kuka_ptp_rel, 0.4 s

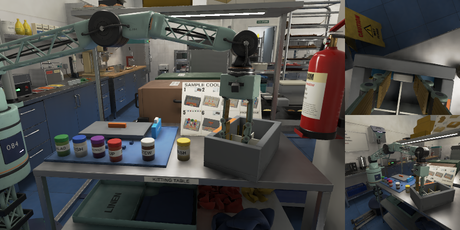R joints 3 73 30 -4 79 -63, 1120 -75 977, -3 -6 -100, -88 48 0, 54. Torso joints 200. Base. Camera 988 -861 1302, -12 95 -28, 99 12 -2

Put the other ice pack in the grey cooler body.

PTP_REL {A1 -1.99, A2 -5.36, A3 6.61, A4 -2.33, A5 0.57, A6 7.35}
